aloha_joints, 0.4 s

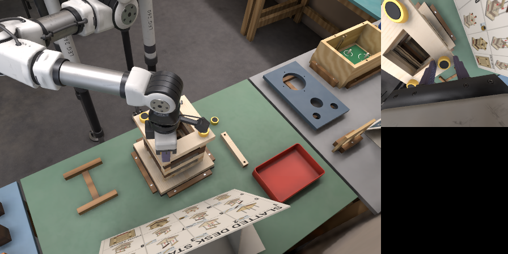R joints 70 103 -85 116 -76 89 -16, 664 -73 205, 0 0 -100, 90 -44 0, 42. Torso joints 662. Base. Camera 980 -242 841, -45 34 -83, 53 84 6
[1.214, 1.805, -1.481, 2.033, -1.320, 1.547, -0.283, 0.38, 0.662, 0.000, 0.000, 0.000]

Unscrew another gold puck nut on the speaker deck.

[1.219, 1.902, -1.538, 2.032, -1.255, 1.454, 0.628, 0.38, 0.662, 0.000, 0.000, 0.000]
